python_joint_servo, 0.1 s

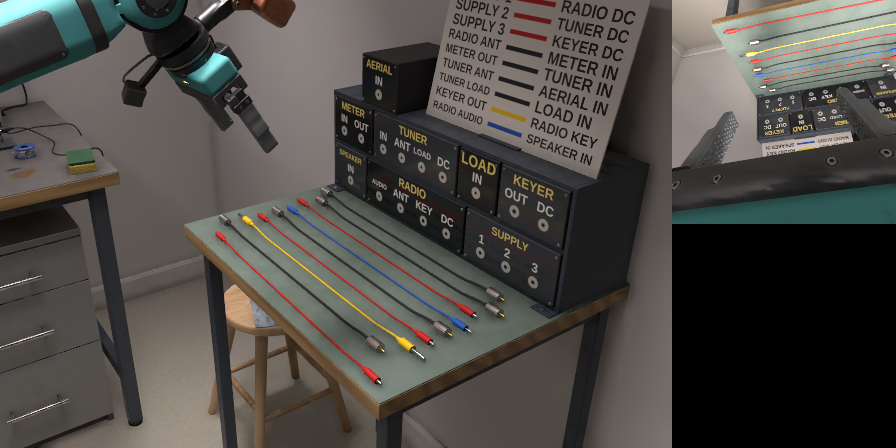R joints 11 -16 90 0 74 -3, 563 -99 373, 51 -10 -85, 14 99 -3, 110. Camera 15 -841 688, 62 64 -45, 72 -70 -1
arm.servo_j([0.196, -0.279, 1.578, 0.002, 1.296, -0.059])
arm.gripper.move(0.110)

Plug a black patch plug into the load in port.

arm.servo_j([-0.003, -0.315, 1.649, -0.148, 1.101, 0.201])
